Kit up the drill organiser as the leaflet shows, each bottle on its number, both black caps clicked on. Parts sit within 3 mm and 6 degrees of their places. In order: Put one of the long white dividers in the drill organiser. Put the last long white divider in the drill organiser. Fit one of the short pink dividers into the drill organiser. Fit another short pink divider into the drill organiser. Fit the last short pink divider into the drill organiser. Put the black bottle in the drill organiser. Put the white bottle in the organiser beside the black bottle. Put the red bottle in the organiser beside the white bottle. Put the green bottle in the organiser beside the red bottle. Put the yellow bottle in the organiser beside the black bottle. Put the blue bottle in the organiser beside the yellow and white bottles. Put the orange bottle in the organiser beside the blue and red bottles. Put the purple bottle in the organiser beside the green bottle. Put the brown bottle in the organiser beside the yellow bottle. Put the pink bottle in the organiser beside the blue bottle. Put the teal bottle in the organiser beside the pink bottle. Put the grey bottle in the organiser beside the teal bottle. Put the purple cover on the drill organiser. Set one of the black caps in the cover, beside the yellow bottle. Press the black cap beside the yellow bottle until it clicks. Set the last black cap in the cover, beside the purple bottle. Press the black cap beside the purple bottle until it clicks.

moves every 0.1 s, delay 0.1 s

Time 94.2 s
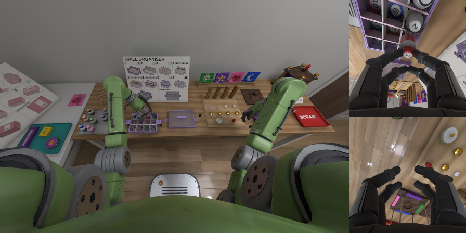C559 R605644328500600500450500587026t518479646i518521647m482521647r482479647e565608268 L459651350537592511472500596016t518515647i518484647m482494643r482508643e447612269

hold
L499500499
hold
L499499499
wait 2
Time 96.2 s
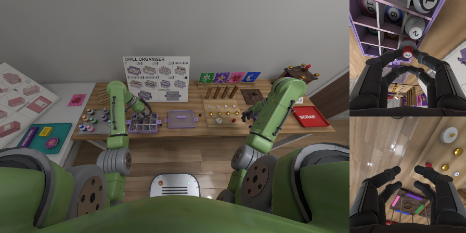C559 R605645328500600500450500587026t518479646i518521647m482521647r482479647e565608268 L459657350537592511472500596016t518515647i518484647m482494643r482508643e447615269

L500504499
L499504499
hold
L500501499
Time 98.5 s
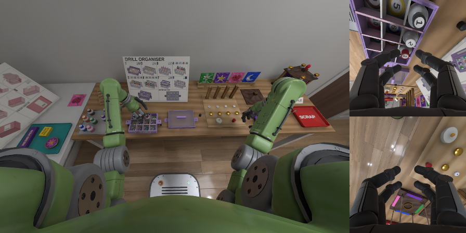C559 R605645328500600500450500587026t518479646i518521647m482521647r482479647e565608268 L450654350534594510472500596029t518522647i518478646m482479646r482521646e445612270

L440499495498500508500
L439499495498500509500
L439500495498500510500
Re500499501 L439500495497500510500e481502513
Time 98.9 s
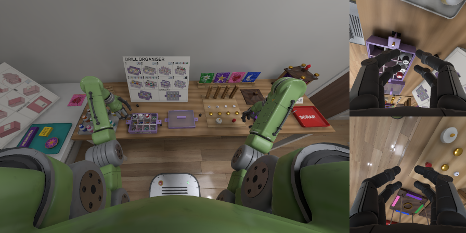C559 R605644328500600500450500587026t518479646i518521647m482521647r482479647e565608268 L424653348523597507472500596029t518522647i518478646m482478647r482522646e438610274

L440499495497500509500
L440499495498500509500
L440499495498500509500
L443500495498499509500
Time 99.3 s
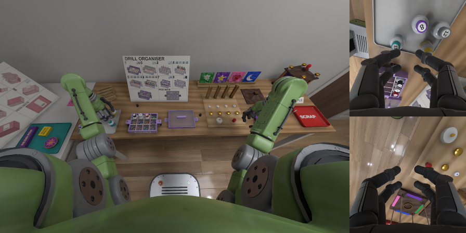C559 R605644328500600500450500587026t518479646i518521647m482521647r482479647e565607267 L398653346511599503472500596029t518522647i518478646m482478647r482522646e429609279

L450500496499499507500
L461503496499500506500
L476507498
L488508499500500503500
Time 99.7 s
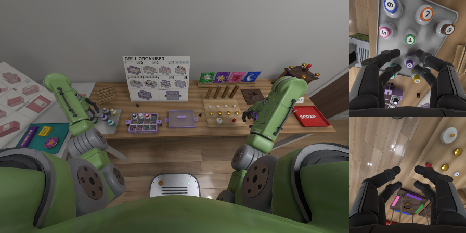C559 R605644328500600500450500587026t518479646i518521647m482521647r482479647e565607267 L376654344502600500472501596029t518522647i518478646m482478647r482522646e420609284

L496504499
hold
hold
hold
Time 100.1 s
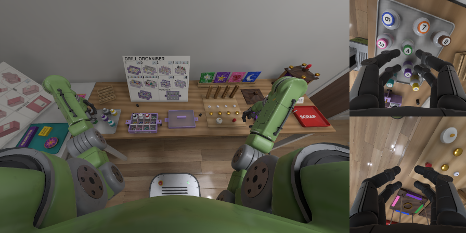C559 R605644328500600500450500587026t518479646i518521647m482521647r482479647e565607267 L373656344500600500472500596029t518522647i518478646m482478647r482522646e419611284

hold
hold
L501499499
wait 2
L501504499
L501509499
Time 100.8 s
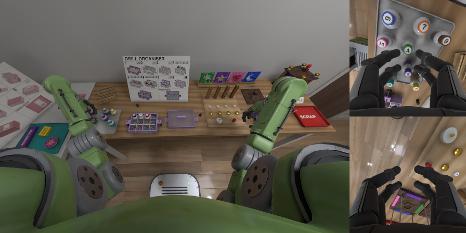C559 R605644328500600500450500587026t518479646i518521647m482521647r482479647e565607267 L373656344500600500472500596029t518522647i518478646m482478647r482522646e419611284

L500511499
L500508499
hold
hold
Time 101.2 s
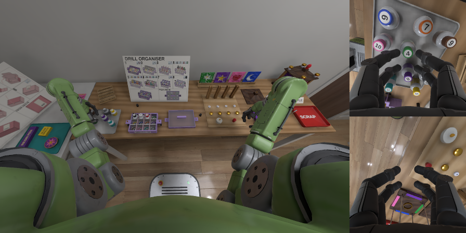C559 R605644328500600500450500587026t518479646i518521647m482521647r482479647e565607267 L373660343500600500472500596029t518522647i518478646m482478647r482522646e420613284

hold
L500501499t500494499i500504500m500505500r500496500
hold
Lt500494500m500505500
Lt500496500i500504500m500504500r500496500
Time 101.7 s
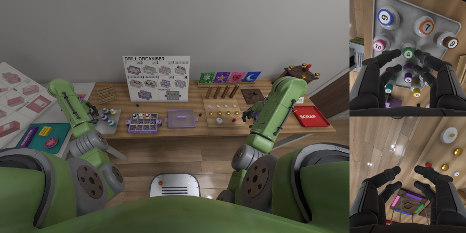C559 R605644328500600500450500587026t518479646i518521647m482521647r482479647e565607267 L373661343500600500472500596022t518518646i518480646m482481647r482519646e420613284

Li500504500m500503500r500496500
Lt500499500i500500501m500501500r500499500
L501500499t500489496i500514495m500515494r500487495
Lt500480490i500527486m500527486r500475487
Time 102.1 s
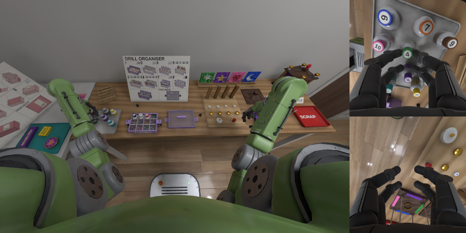C559 R605644328500600500450500587026t518479646i518521647m482521647r482479647e565607267 L373660343500600500472500596018t518516647i518482647m482485647r482516646e420613284

L501498499t500479490i500529485m500526486r500475487
L500491499t500482492i500525489m500515493r500485493
L500482499t500484494i500522491m500511495r500489496
L502471498t500486494i500520492m500509496r500491496
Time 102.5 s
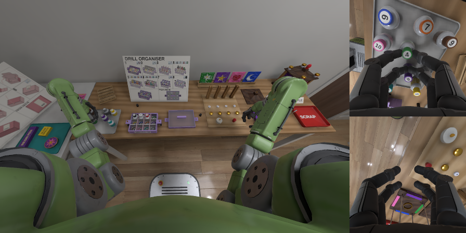C559 R605644328500600500450500587026t518479646i518521647m482521647r482479647e565607267 L373659343500600500472500596014t518514646i518483646m482496642r482506642e420613284

L507463497t500488495i500518493m500507497r500493497
L521464496t500490496i500514495m500504499r500496499
L537469495t500493497i500511496m500501500r500499500e521477490
L552481498t500494498i500509497m500499500r500501500
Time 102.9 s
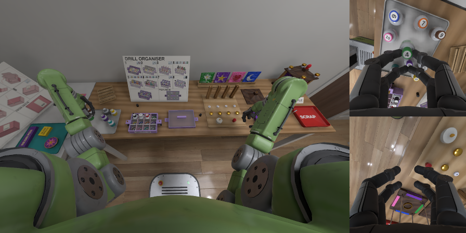C559 R605644328500600500450500587026t518479646i518521647m482521647r482479647e565607267 L377646343499600500472499596015t518514646i518483646m482495643r482507643e422605283

L560492501t500495499i500507498m500497501r500503501
L562500503t500496499i500506498m500497501r500503501
L562500505i500505498m500497501r500503501e525504493
L562502506t500496498i500504499m500497501r500503501e523507496
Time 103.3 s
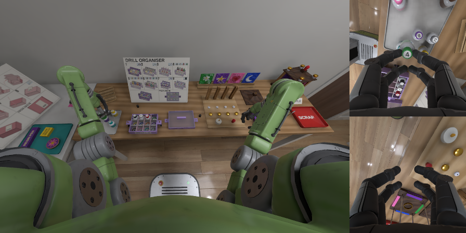C559 R605646328500600500450500587026t518479646i518521647m482521647r482479647e565609267 L400643343499600500472499596017t518515647i518482646m482493644r482510644e434604277

L562502506500501498500t500497499i500504499m500497501r500503501e521507497
L562501505e520504498
L561501504t500495498i500508497m500502499r500499499e519503499
L561501505t500494498i500509497m500503499r500497499e519501501
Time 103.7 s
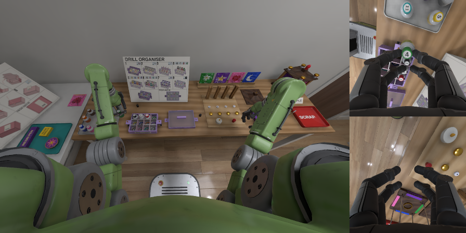C559 R605645328500600500450500587026t518479646i518521647m482521647r482479647e565608267 L427642346499600501473499596017t518515647i518482647m482490645r482513645e444606275

L562502505e518500504
L561503505t500493497i500510497m500504499r500496499
L558505505m500502499
L550510504t500494498i500508498m500501500r500499500
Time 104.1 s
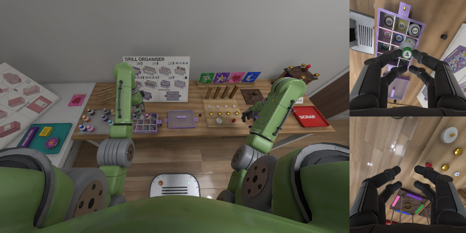C559 R605645328500600500450500587026t518479646i518521647m482521647r482479647e565608267 L453643349499600500473499596016t518515647i518482646m482493644r482510644e452606275

L540516503t500495499i500507498m500499501r500501501
L523519501t500496499m500498501r500502501
L508519500i500506499m500497501r500503501
L500512499t500497499i500505499m500497501r500503501
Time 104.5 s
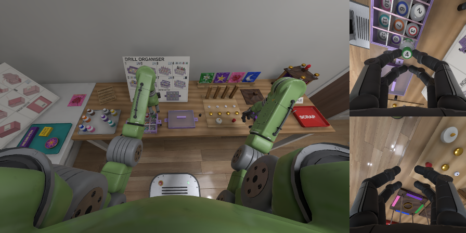C559 R605645328500600500450500587026t518479646i518521647m482521647r482479647e565608267 L470649350499600500473500596017t518515647i518482647m482493645r482510645e457609277

Li500504499m500497501r500503501
Lm500497501r500503501
L500499499t500498499i500503499
Lr500502501
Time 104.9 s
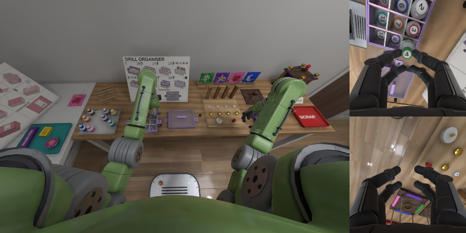C559 R605645328500600500450500587026t518479646i518521647m482521647r482479647e565608267 L470652350500600500472500596017t518515647i518482647m482490646r482513646e457611277

L499500500m500498500
L498501501
L498503501m500499500
L499504500t500497499i500505498m500501500r500499499
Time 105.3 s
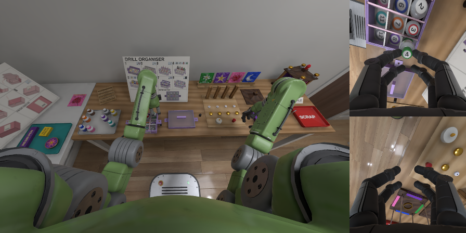C559 R605645328500600500450500587026t518479646i518521647m482521647r482479647e565608267 L470653351500600500472500596018t518515647i518481647m482488646r482515647e457611277

L499504499t500496499i500507498m500503500r500498499
L499505499t500495498m500503499r500497499
L499506499m500503499
L500505499t500496498i500505498m500501499r500499499
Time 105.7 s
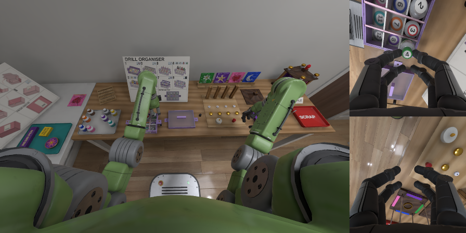C559 R605645328500600500450500587026t518479646i518521647m482521647r482479647e565608267 L470655351500600500473500596017t518515647i518482647m482489646r482513646e457612277

L500505499t500497499m500499500r500501500
L500505499i500504498
L499505499t500495499i500508498m500502500r500499500
L499504499t500493497i500510496m500505498r500495498
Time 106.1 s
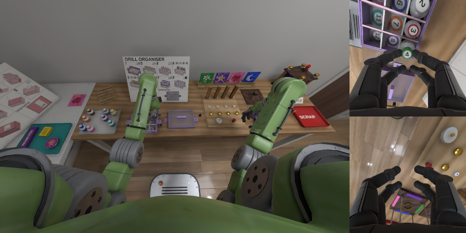C559 R605645328500600500450500587026t518479646i518521647m482521647r482479647e565608267 L470658351500600500473500596017t518515647i518482647m482490645r482512645e457614277

L499505498t500492497i500511497
L499505499t500494497i500509497m500502499r500498499
L500505499t500495498i500507498m500498501r500502501
L500503499t500496498i500506498
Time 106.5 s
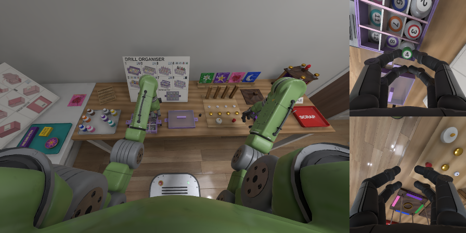C559 R605645328500600500450500587026t518479646i518521647m482521647r482479647e565608267 L470660351500600500473500596016t518514647i518482646m482494644r482509644e457615277

L499502499i500507498
Lt500495498
Lt500493498i500509497m500502499r500498499
Lt500492498i500511497m500504499r500496499
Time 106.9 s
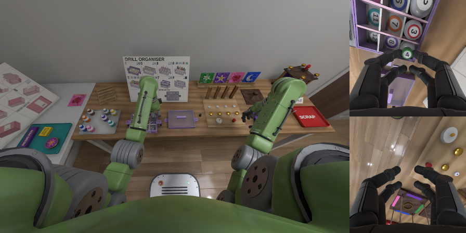C559 R605645328500600500450500587026t518479646i518521647m482521647r482479647e565608267 L470661351500600500473500596017t518515647i518482646m482492645r482511645e457616277

Li500511496
Lt500493498i500510497m500501500r500499500
Lt500495498i500508497m500498500r500502500
L499500498t500496498i500506498m500497501r500503501
Lt500497499i500505499m500496501r500504501
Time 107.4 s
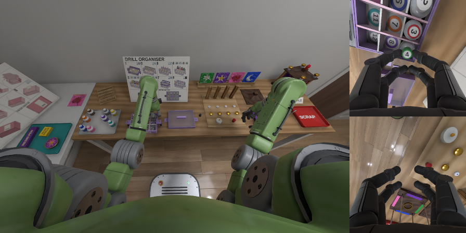C559 R605645328500600500450500587026t518479646i518521647m482521647r482479647e565608267 L470661351500600500473500596016t518515647i518482647m482493644r482509644e457616277

Li500504499r500504501
Lt500497499m500497501
Li500504499
L499499499t500498499i500502499m500499500
Lt500500501i500501500m500501500r500499500
